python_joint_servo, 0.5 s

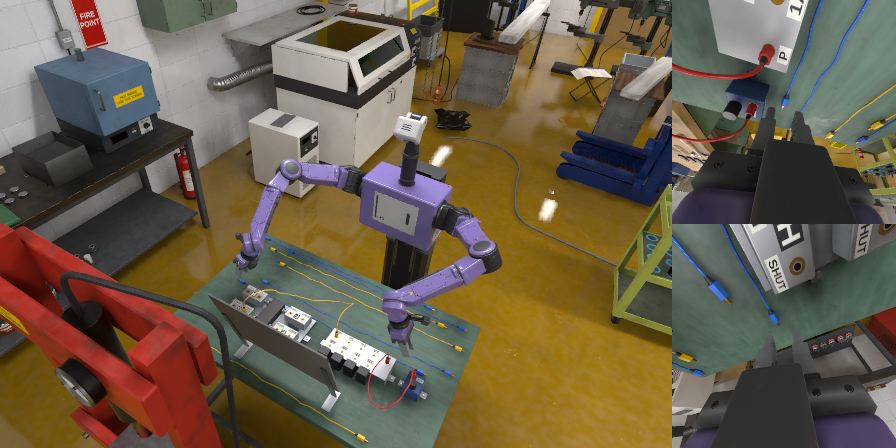R joints 118 41 36 76 -59 -82 -32, 599 -437 947, 6 -38 -92, 99 -12 12, 26. L joints 115 39 51 91 -56 -100 -5, 550 301 955, 0 37 -93, -99 -14 -6, 26. Torso joints 766. Base. Camera 1423 556 2244, -64 -42 -64, -56 83 2
right.servo_j([2.065, 0.719, 0.624, 1.323, -1.023, -1.435, -0.554])
right.gripper.move(0.026)
left.servo_j([2.001, 0.685, 0.891, 1.588, -0.970, -1.741, -0.087])
left.gripper.move(0.026)
torso.move(0.766)
base.move(0.000, 0.000, 0.000)

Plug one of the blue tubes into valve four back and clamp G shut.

right.servo_j([1.962, 0.572, 0.517, 1.324, -1.196, -1.458, -0.528])
left.servo_j([1.900, 0.587, 0.782, 1.533, -1.103, -1.831, -0.070])
torso.move(0.767)
